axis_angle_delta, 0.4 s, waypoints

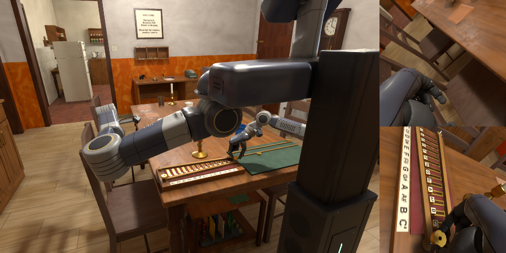R 419 -71 835, 0 1 -100, 51 86 1, 10, tips 15 30 124, 15 64 125, 7 45 63, -10 43 56, -22 41 51. L 499 470 932, 0 -1 -100, -99 15 0, 18, tips 15 -24 124, 15 -70 125, 6 -43 74, -10 -40 66, -21 -39 60. Base. Camera -413 464 1375, 88 -30 -36, -33 -94 -1

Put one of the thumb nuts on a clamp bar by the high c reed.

right position: 0.0 0.0 -0.9; rotation: -0.85 0.34 0.40 0.1; gripper: 0.0; thumb: 0.1 1.3 -0.4; index: 0.2 -1.3 -0.4; middle: 0.0 0.0 0.0; ring: 0.0 0.0 0.0; little: 0.1 -0.1 0.1
left position: 0.0 0.0 0.0; thumb: 0.0 0.0 0.0; index: 0.0 0.0 0.0; middle: 0.0 0.0 0.0; ring: 0.0 0.0 0.0; little: 0.0 0.0 0.0
base: 0.0 0.0 0.0
